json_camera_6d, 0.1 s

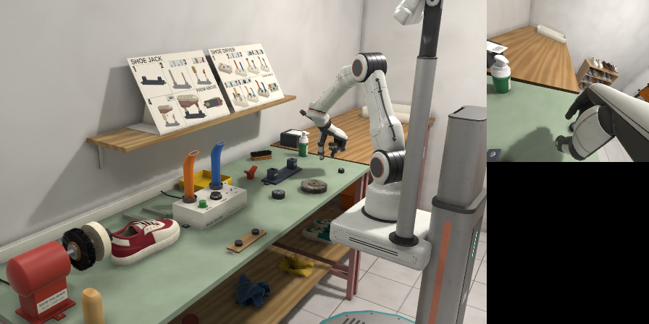R 406 -35 2185, -8 87 49, 85 -20 49, 26, tips 22 33 177, 21 100 178, 9 62 105, -14 57 94, -30 56 85. Base. Camera 762, 0 -95 -32
{"arm": {"position": [0.406, -0.035, 2.185], "rotation": [-0.520, -0.452, 0.724, 0.851, -0.199, 0.487], "gripper": 0.026, "thumb": [0.022, 0.033, 0.177], "index": [0.021, 0.100, 0.178], "middle": [0.009, 0.062, 0.105], "ring": [-0.014, 0.057, 0.094], "little": [-0.030, 0.056, 0.085]}, "base": [0.000, 0.000, 0.000]}

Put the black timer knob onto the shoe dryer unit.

{"arm": {"position": [0.430, -0.020, 2.182], "rotation": [-0.388, -0.500, 0.774, 0.919, -0.150, 0.363], "gripper": 0.026, "thumb": [0.022, 0.033, 0.177], "index": [0.022, 0.100, 0.178], "middle": [0.009, 0.062, 0.105], "ring": [-0.014, 0.057, 0.094], "little": [-0.030, 0.056, 0.085]}, "base": [0.000, 0.000, 0.000]}
